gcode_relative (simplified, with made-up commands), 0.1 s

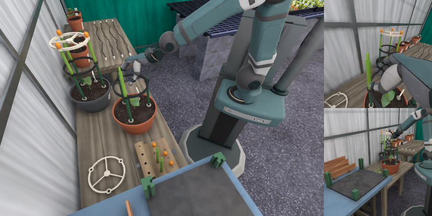R 322 -481 381, 60 -16 -79, -25 -97 1, 32, tips 15 23 124, 24 71 125, 6 69 125. Base. Camera 756 -117 813, -61 -28 -74, -42 91 1

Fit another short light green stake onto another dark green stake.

G91 G1 X-3.0 Y9.0 Z1.4 A0.0 B0.0 C0.0 S32.7
